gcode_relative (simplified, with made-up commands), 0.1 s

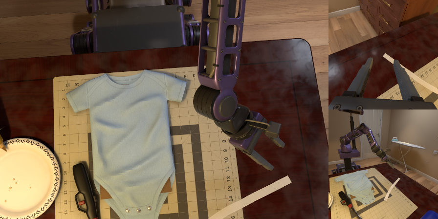R 705 302 891, 40 61 -68, 83 -56 -1, 49. Camera 765 39 1736, -21 2 -98, 8 100 0

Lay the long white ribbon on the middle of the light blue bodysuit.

G91 G1 X11.8 Y8.8 Z-18.5 A0.4 B-0.3 C1.1 S49.0
